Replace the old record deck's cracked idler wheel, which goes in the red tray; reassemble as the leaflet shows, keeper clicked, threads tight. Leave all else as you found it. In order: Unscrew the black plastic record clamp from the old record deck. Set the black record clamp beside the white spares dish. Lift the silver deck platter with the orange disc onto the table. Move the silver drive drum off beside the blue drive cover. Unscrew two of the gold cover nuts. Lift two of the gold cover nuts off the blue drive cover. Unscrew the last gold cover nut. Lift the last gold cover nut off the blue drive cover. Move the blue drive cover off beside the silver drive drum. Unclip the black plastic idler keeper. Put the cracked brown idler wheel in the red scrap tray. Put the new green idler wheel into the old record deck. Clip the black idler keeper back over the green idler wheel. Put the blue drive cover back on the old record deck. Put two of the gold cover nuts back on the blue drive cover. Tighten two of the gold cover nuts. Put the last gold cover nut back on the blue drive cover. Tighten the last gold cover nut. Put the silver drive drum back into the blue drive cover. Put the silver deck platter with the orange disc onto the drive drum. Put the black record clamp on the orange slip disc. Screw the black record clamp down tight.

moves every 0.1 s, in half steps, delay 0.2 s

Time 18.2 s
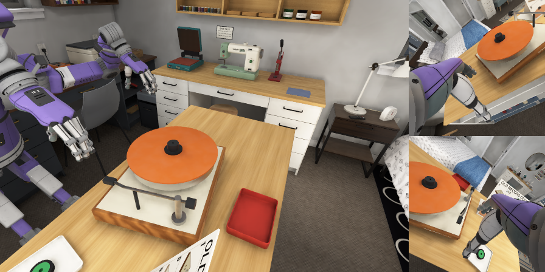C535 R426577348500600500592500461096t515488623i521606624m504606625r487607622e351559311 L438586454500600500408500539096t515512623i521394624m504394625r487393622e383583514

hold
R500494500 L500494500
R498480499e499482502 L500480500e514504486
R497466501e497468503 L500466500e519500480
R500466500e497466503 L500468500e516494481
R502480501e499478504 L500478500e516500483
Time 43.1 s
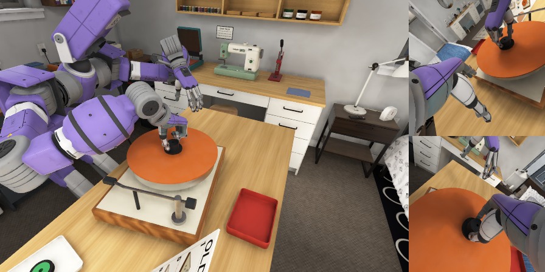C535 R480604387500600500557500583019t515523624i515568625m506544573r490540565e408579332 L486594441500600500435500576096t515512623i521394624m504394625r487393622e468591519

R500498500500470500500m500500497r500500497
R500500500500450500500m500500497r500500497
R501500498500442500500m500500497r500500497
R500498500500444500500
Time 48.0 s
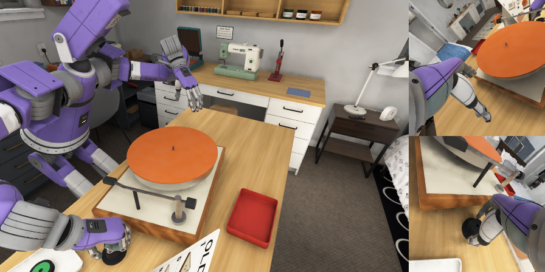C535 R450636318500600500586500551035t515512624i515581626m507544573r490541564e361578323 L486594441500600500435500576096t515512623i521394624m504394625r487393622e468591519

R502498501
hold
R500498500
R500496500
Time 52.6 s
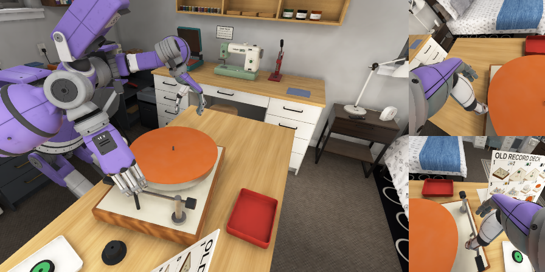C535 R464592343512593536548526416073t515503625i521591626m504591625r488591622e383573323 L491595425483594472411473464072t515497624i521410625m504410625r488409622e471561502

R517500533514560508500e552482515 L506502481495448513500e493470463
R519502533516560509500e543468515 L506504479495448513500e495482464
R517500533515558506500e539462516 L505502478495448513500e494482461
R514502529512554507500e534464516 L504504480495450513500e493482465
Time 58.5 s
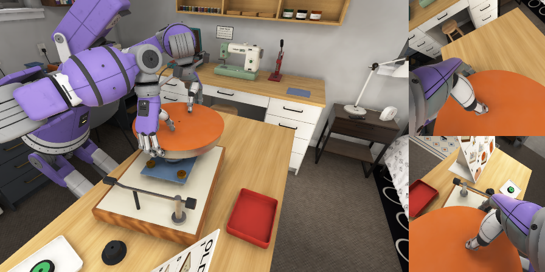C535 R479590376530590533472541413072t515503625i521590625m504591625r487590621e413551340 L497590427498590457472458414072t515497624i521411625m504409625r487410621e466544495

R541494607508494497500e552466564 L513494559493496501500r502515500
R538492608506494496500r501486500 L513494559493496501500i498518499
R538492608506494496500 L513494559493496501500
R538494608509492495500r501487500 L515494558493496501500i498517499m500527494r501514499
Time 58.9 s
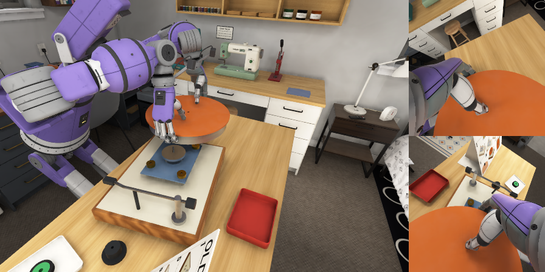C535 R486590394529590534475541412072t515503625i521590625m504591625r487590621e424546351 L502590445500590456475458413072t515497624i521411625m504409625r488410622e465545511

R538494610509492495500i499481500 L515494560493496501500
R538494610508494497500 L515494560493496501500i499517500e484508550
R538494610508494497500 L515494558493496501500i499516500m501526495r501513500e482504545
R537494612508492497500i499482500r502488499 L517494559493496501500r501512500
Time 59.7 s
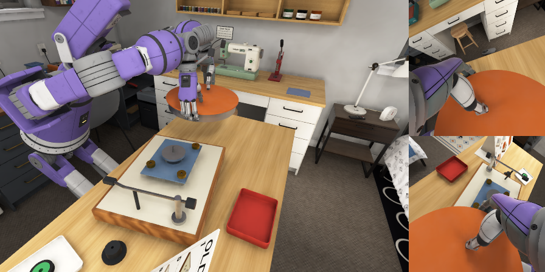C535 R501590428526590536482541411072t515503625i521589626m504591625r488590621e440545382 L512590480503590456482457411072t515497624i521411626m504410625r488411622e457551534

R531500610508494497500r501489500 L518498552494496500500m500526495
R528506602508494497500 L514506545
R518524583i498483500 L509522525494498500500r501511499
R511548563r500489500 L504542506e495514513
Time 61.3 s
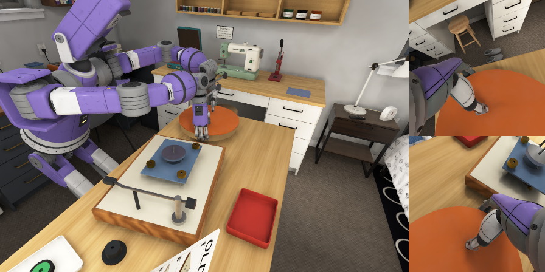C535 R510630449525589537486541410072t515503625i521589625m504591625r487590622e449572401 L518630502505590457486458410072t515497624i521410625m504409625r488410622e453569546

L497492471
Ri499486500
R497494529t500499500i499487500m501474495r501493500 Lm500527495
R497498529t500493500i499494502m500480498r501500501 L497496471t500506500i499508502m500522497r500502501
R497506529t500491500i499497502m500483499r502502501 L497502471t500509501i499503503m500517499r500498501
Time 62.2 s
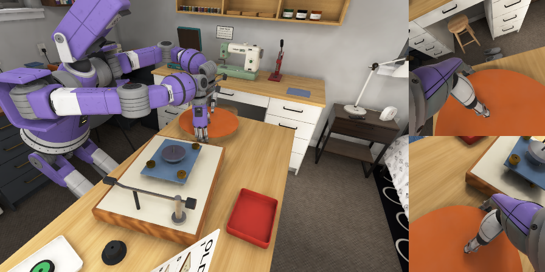C535 R510631450526589538487542410087t515494625i520597626m504596626r489596622e449575402 L518632501505590456486457411088t515506625i521402626m504405626r488404622e453569546

R497506503i499493501m499484499r499502499 L502506501m500516499r500497499
R496504500m499487499r499502499 L502504505i500503500m500513500
R496502499i500498499m499490499r499502499 L502502505i500500499m501510500
R498500499i501503499m499493500 L502500505i501495499m501506500
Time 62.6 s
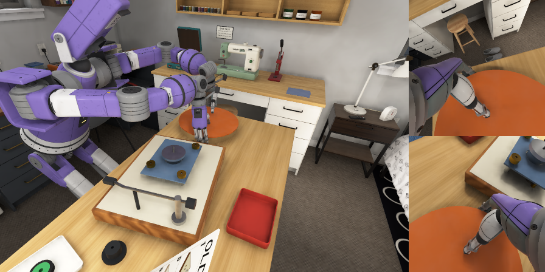C535 R509632449526588539487543411083t515494625i520593627m505591626r488598622e449576399 L518632502505589455486456411082t515505625i520408627m504410625r488401622e453570546

R500498500i501507499m499496500 L501498503i501493499m501502500
R500496500i500507499m499499500 L501496503i501494499m500499500
R498492499i500504499m499501500 L501490503m500496500
R498486499m500503500 L501486503m500494500
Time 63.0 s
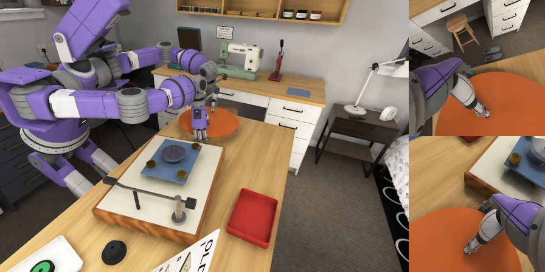C535 R509632448526588540488544411084t515494625i521597626m504589626r488599621e449576397 L519632503505589454486455412083t515505625i521403626m504413626r488400622e452570547

R499480497m500504500 L500482504m500491500
R500478496m501507500 L500478504m500491500
R500472496m501507500 L500472504
R500466496m500506500 L501466507
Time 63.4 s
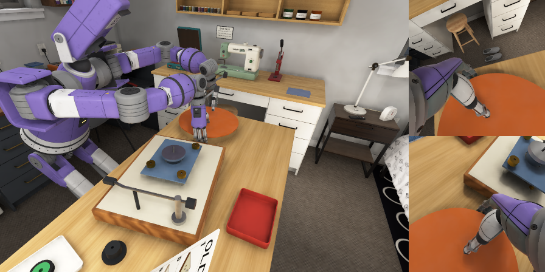C535 R509629448526588540488545411087t515494625i521599625m503592626r488600621e449574396 L519629504505589454486455412088t515505625i521401625m504405626r488400622e452569547

R500458494e499470497 L501460507
R499452493e496462494 L501452507
R498446495e495464496 L500442504
R499440497e497468503 L499430502
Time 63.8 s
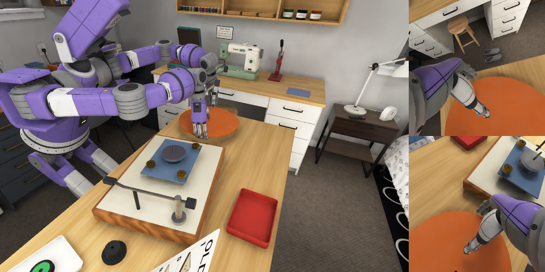C535 R509621446526588540487545411090t515494625i521599625m504599626r488600621e449568395 L519622505505589454486455412090t515505625i521401625m504401626r488400622e451567548

R500428496500496500500e494462504 L497416492501506498500
R495414491498492499500e490446498 L493402484501516496500
R486414477494480498500e484440476 L485408468505532493500
R477422461491466496500 L476428452508546490500
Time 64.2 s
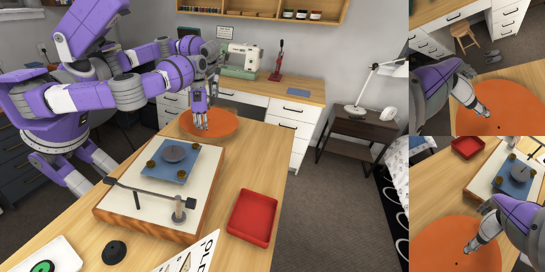C535 R508607445525588541489544411090t515494625i521599625m504599626r488600621e447559395 L519605505504589454482455412090t515505625i521401625m504401626r488400622e451561547

R472442448487454495500 L473454439507558488500e494478498
R468468442485448494500 L472482437508562486500
R466488441485446494500 L472498437508562486500
R468496442485448494500 L473502439508560486500
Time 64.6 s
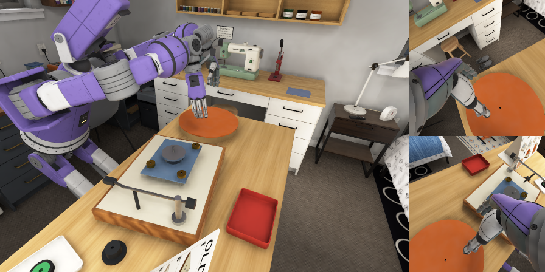C535 R503593437517590539515537408090t515494625i521599625m504599626r488600621e443551382 L513592494496591459449462423090t515505625i521401625m504401626r488400622e450556546

R468500440485448494500 L471502439507560488500
R468500442485448494500 L469500438507560488500
R466500441485446494500e456500422 L470502436508562486500e501496496
R466500441485448494500 L470502436506560485500e502492494
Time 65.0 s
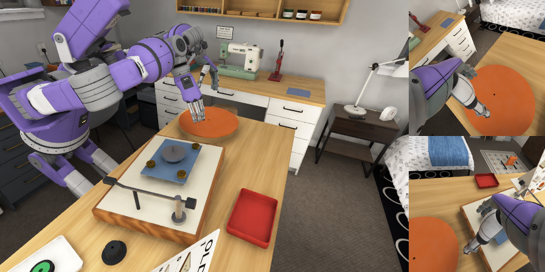C535 R495592424508594534552525418090t515494625i521599625m504599626r488600621e436552364 L507592482489594468417474451090t515505625i521401625m504401626r488400622e450557546

R465500443485448494500 L469502438505560487500
R465502443484448496500 L469502438507562488500
R466502441484446496500 L470502436508562486500
R466502441485446494500 L468502435508560486500
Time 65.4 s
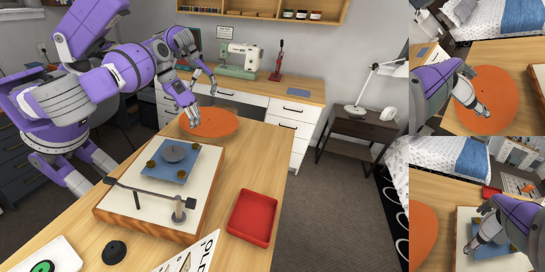C535 R487592411501597524581514442090t515494625i521599625m504599626r488600621e425553348 L500593468487597480401485493090t515505625i521401625m504401626r488400622e452556544

R464500440485446494500 L467502437508560486500
R463500442485448494500e429518446 L467502437508562486500e515496480
R464502445485448494500e428518454 L468502440505560487500e515496478
R465502443485448494500 L469502438505560487500e517496474
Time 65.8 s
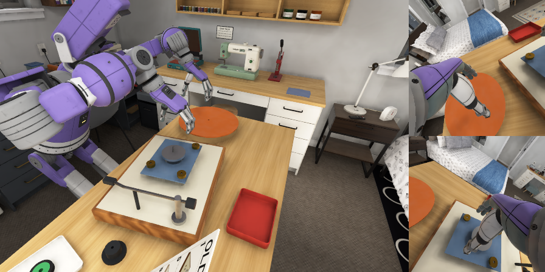C535 R480592398498599513597505477090t515494625i521599625m504599626r488600621e411558335 L494593455491599492407495537090t515505625i521401625m504401626r488400622e455556540

R469502449487454495500 L470502445507554488500
R477500461491464496500 L477502456506542490500
R487500478494478498500 L486502475502526494500
R495500491 L495502491
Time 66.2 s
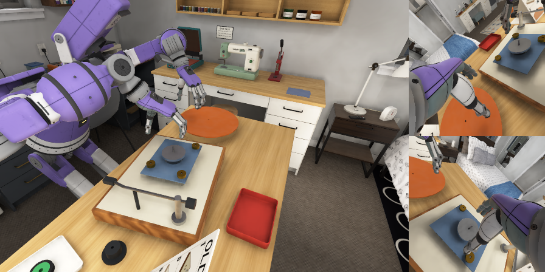C535 R473593386500600502599500512090t515494625i521599625m504599626r488600621e397563328 L488594443499600500430500571090t515505625i521401625m504401626r488400622e459555534

hold
hold
hold
Ri500501500m500498500
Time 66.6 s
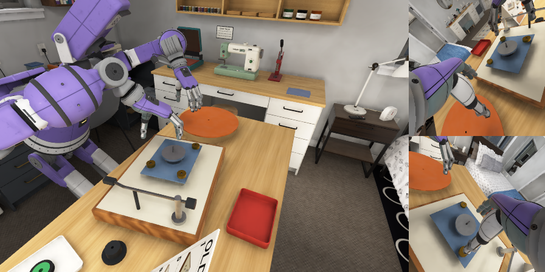C535 R472593384500600501598499518090t515494625i521599625m504599626r488600621e396563327 L486594441500600500435500576090t515505625i521401625m504401626r488400622e459556534

Rt500498500i498503500m500478496r500488500
Rt500496499i496505499m501458481r500464491
Rt500495499i495504499m502452459r502444464
Rt500496499i496503499m502468456r502456450
Rr502480460
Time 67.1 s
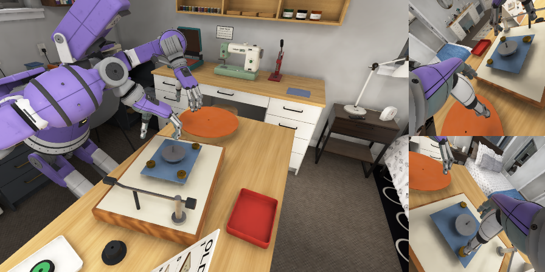C535 R472592384500600501598500518078t515491624i518604625m504565613r488572617e396563327 L486594441500600500435500576090t515505625i521401625m504401626r488400622e459556534

hold
Rm500500496r501499493
Rr500500496
R502500501t500502501i500493502
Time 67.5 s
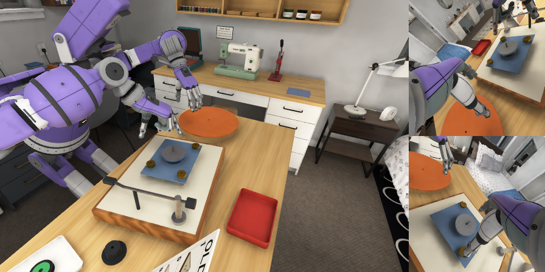C535 R472592384500600501598500518071t515488623i515606624m506543576r490540570e396563327 L486594441500600500435500576090t515505625i521401625m504401626r488400622e459556534

R516504504t500504501r500501499
R530510510497500501500t500504501
R538520513t500504501
R536526512500500500500t500508502i500492501m500500499r500500499
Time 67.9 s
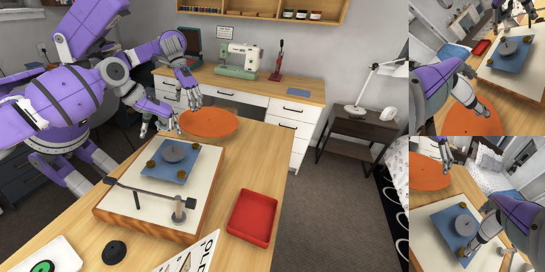C535 R474593385500600500598500518066t515490624i515600625m506544574r490540566e399563329 L486594441500600500435500576090t515505625i521401625m504401626r488400622e459556534

R523530507t500501500i500499500m501500500r500500499
R511532504t500504501i500496501
R504520501t500513502i500487501m500500497r500500498
R500508500t500499500i500502500m499500500r500500501
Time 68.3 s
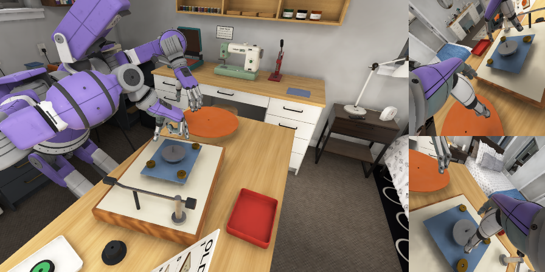C535 R480599387500600500598500518059t515495625i515595626m506544574r490540566e404565330 L487594441500600500435500576090t515505625i521401625m504401626r488400622e459556534

Rt500503500i500497500m500500499r500500499
Rt500492498i500511498m500500502r500500501
R500502500r500500501
R500516500i500507499e496498499
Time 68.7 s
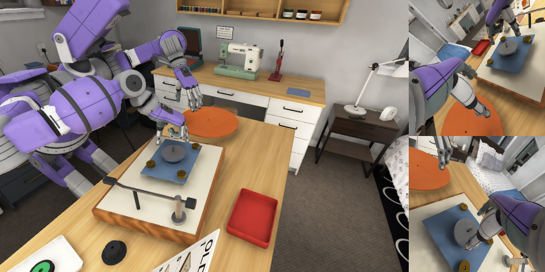C535 R480601387500600500598500518052t515500626i515591627m506544573r490540565e404566330 L486594441500600500435500576090t515505625i521401625m504401626r488400622e459556534

R500534500
R500540500
R500542500
R500536500
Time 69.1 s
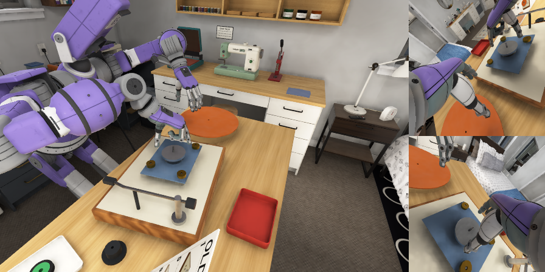C535 R480605387500600500598500518061t515495625i515599626m506544574r490540566e403567330 L486594441500600500435500576090t515505625i521401625m504401626r488400622e459555534

R500530500
R500518500
R500506500
hold
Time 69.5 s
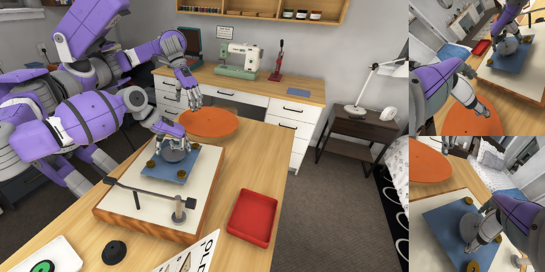C535 R480612387500600500598500518061t515495625i515599626m506544574r490540566e403570329 L486594441500600500435500576090t515505625i521401625m504401626r488400622e459555534

hold
Rt500504500i500496500
hold
Rt500504500
Rt500503500i500497500
Rt500503500i500497500
Rt500499500i500497500
Ri500497500
Rt500508501i500494501m500500499r500500499
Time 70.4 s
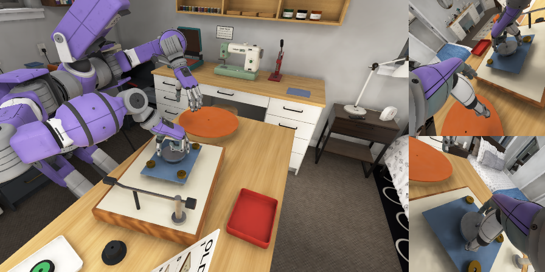C535 R480613387500600500598500518053t515500625i515592626m506544574r490540566e403570329 L486594441500600500435500576090t515505625i521401625m504401626r488400622e459555534

Rt501520501i501484501m500500497r500500497
Rt501528499i501474499
Rm500500497r500500497
Ri502474499m500500497r500500497
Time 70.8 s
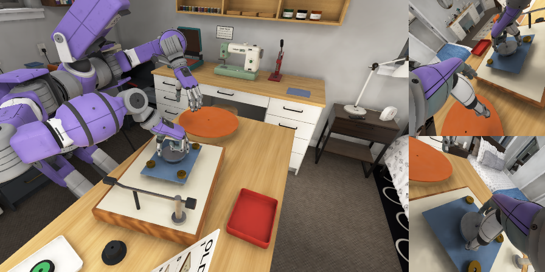C535 R480613387500600500598500518050t515502625i515591626m506544572r490540564e403570329 L486594441500600500435500576090t515505625i521401625m504401626r488400622e459555534

Rm500500497
R500496500m500500497r500500497
R500480500m500500497
R502452501m500500497r500501497
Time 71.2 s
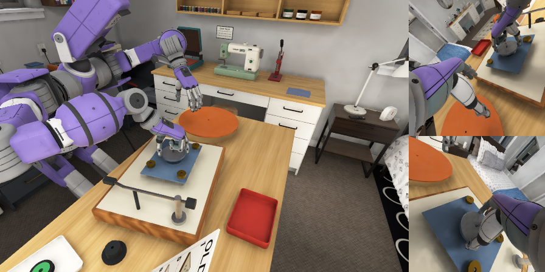C535 R480612387500600500598500518050t515502625i516591626m506544568r490540560e403570329 L486594441500600500435500576090t515505625i521401625m504401626r488400622e459555534

R502422501 L500498500
R500398500m500500497r500501498e505458509
R502400501e508454512
R509424499m500501498r500501499e510462513
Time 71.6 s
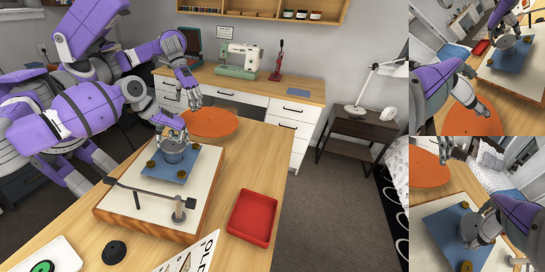C535 R481599387500600500598500518050t515502625i516590626m506544565r490541557e404565330 L487594441500600500435500576090t515505625i521401625m504401626r488400622e459555534

R523456496
R547480491
R573492484
R592498481
